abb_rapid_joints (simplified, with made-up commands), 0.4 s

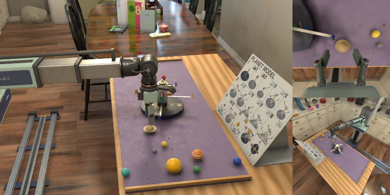R joints 12 94 135 138 0 -94 -12, 767 -148 75, 0 0 -100, 0 -100 0, 68. Torso joints 612. Camera 594 -1371 819, 12 88 -47, 99 -14 -2
MoveAbsJ [11.7,93.9,135.4,138.1,0.1,-93.7,-11.7], v10, fine, tool0;
g_MoveTo 68.1;
Set_torso [612.1];

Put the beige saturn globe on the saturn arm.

MoveAbsJ [12.0,93.7,135.0,137.7,-0.2,-93.4,-12.0], v20, fine, tool0;
